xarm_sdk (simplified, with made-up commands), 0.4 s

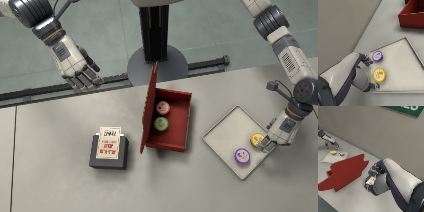R 521 -257 305, 6 39 -92, 98 17 14, 32, tips 15 23 124, 21 71 125, 4 70 125, -13 71 121, -27 73 109. L 743 263 80, 0 -1 -100, -76 64 0, 68, tips 15 -5 125, 24 -88 126, 6 -88 125, -10 -40 66, -21 -40 59. Base. Camera 873 -140 883, -36 6 -93, 18 98 -1
right.set_servo_cartesian([520.7, -256.9, 305.0, 171.3, -21.9, 103.2])
right.set_gripper_position(287)
right.move_thumb(14.8, 23.0, 124.5)
right.move_index(21.1, 70.6, 125.1)
right.move_middle(3.8, 70.3, 125.5)
right.move_ring(-12.6, 70.6, 121.4)
right.move_little(-27.3, 73.0, 108.9)
left.set_servo_cartesian([742.7, 263.4, 80.3, -179.8, -0.2, -130.1])
left.set_gripper_position(601)
left.move_thumb(14.5, -5.1, 124.5)
left.move_index(24.1, -87.9, 125.5)
left.move_middle(6.5, -88.0, 125.3)
left.move_ring(-9.8, -40.0, 65.9)
left.move_little(-21.2, -39.5, 59.0)
base.move(0.0, 0.0, 0.0)

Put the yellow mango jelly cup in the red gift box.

right.set_servo_cartesian([520.9, -256.7, 304.9, 171.3, -21.9, 103.2])
right.set_gripper_position(291)
right.move_thumb(14.8, 23.1, 124.5)
right.move_index(21.9, 70.8, 125.9)
right.move_middle(3.9, 70.5, 125.7)
right.move_ring(-12.5, 71.1, 121.1)
right.move_little(-27.3, 73.1, 108.9)
left.set_servo_cartesian([742.2, 262.3, 39.4, -179.9, -0.3, -130.1])
left.set_gripper_position(605)
left.move_thumb(14.6, -4.8, 124.5)
left.move_index(24.1, -88.1, 125.5)
left.move_middle(6.5, -88.1, 125.3)
left.move_ring(-9.9, -39.9, 65.9)
left.move_little(-21.8, -39.5, 58.5)
